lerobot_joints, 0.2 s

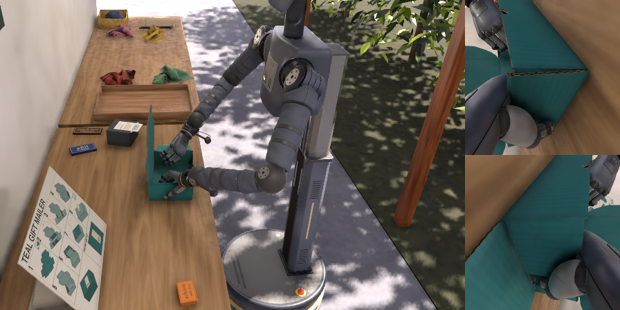R joints 21 42 -62 96 17 -17 -33, 497 -122 20, 71 -5 -71, 8 100 1, 0, tips 13 41 123, 21 54 125, 4 53 125, -12 52 122, -27 51 109. L joints 33 42 -71 91 58 -16 -69, 514 112 24, 67 -6 -74, 9 100 1, 3, tips 15 -35 124, 26 -52 125, 3 -53 124, -12 -54 121, -28 -54 109. Torso joints 810. Base. Camera 566 1479 1062, -18 -83 -53, -98 19 5
{"right_j1.pos": 20.6, "right_j2.pos": 41.9, "right_j3.pos": -62.4, "right_j4.pos": 96.3, "right_j5.pos": 17.4, "right_j6.pos": -17.1, "right_j7.pos": -32.8, "right_grip.pos": 0, "right_thumb_x.pos": 13.3, "right_thumb_y.pos": 41.1, "right_thumb_z.pos": 123.3, "right_index_x.pos": 20.7, "right_index_y.pos": 54.0, "right_index_z.pos": 125.3, "right_middle_x.pos": 3.7, "right_middle_y.pos": 52.6, "right_middle_z.pos": 125.4, "right_ring_x.pos": -12.4, "right_ring_y.pos": 51.6, "right_ring_z.pos": 121.6, "right_little_x.pos": -27.5, "right_little_y.pos": 51.2, "right_little_z.pos": 109.5, "left_j1.pos": 32.6, "left_j2.pos": 42.3, "left_j3.pos": -71.4, "left_j4.pos": 91.1, "left_j5.pos": 58.2, "left_j6.pos": -16.4, "left_j7.pos": -68.7, "left_grip.pos": 3, "left_thumb_x.pos": 15.0, "left_thumb_y.pos": -34.7, "left_thumb_z.pos": 124.2, "left_index_x.pos": 25.9, "left_index_y.pos": -52.5, "left_index_z.pos": 125.4, "left_middle_x.pos": 3.5, "left_middle_y.pos": -53.4, "left_middle_z.pos": 124.3, "left_ring_x.pos": -12.2, "left_ring_y.pos": -54.5, "left_ring_z.pos": 121.0, "left_little_x.pos": -27.8, "left_little_y.pos": -53.9, "left_little_z.pos": 108.8, "t1.pos": 810.5, "forward.pos": 0.0, "left.pos": 0.0, "turn_left.pos": 0.0}

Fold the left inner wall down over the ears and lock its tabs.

{"right_j1.pos": 20.2, "right_j2.pos": 41.5, "right_j3.pos": -62.8, "right_j4.pos": 93.9, "right_j5.pos": 17.0, "right_j6.pos": -15.7, "right_j7.pos": -33.2, "right_grip.pos": 0, "right_thumb_x.pos": 18.3, "right_thumb_y.pos": 67.1, "right_thumb_z.pos": 111.1, "right_index_x.pos": 19.9, "right_index_y.pos": 39.1, "right_index_z.pos": 119.0, "right_middle_x.pos": 4.4, "right_middle_y.pos": 45.1, "right_middle_z.pos": 121.5, "right_ring_x.pos": -11.8, "right_ring_y.pos": 48.3, "right_ring_z.pos": 120.4, "right_little_x.pos": -26.8, "right_little_y.pos": 49.8, "right_little_z.pos": 109.2, "left_j1.pos": 33.4, "left_j2.pos": 41.3, "left_j3.pos": -73.5, "left_j4.pos": 88.1, "left_j5.pos": 60.5, "left_j6.pos": -14.6, "left_j7.pos": -71.2, "left_grip.pos": 0, "left_thumb_x.pos": 18.4, "left_thumb_y.pos": -64.5, "left_thumb_z.pos": 111.1, "left_index_x.pos": 19.4, "left_index_y.pos": -38.7, "left_index_z.pos": 118.5, "left_middle_x.pos": 4.4, "left_middle_y.pos": -46.6, "left_middle_z.pos": 121.7, "left_ring_x.pos": -12.1, "left_ring_y.pos": -53.6, "left_ring_z.pos": 120.7, "left_little_x.pos": -28.0, "left_little_y.pos": -53.6, "left_little_z.pos": 108.1, "t1.pos": 808.5, "forward.pos": 0.0, "left.pos": 0.0, "turn_left.pos": 0.0}
